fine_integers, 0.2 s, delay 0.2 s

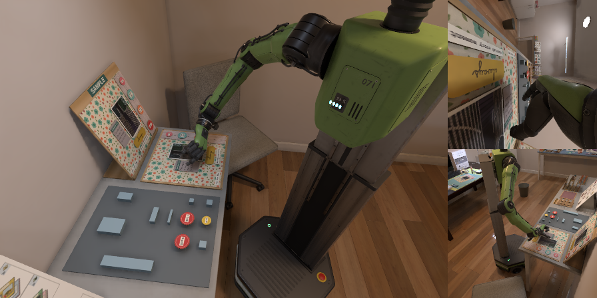R 286 -445 42, 77 -18 -62, 31 94 12, 42, tips 15 8 124, 15 85 126, 6 44 74, -10 40 66. Base. Camera 630 166 761, -48 -54 -69, -77 63 4
28573,-44522,4165,4195,21956,-408,4171,1538,775,12439,1466,8541,12569,607,4351,7424,-967,4045,6583,0,0,0

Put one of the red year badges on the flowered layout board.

33901,-38059,7016,4249,22364,-1429,4172,1508,815,12438,1461,8559,12569,609,4352,7435,-965,4046,6592,-5,0,-3
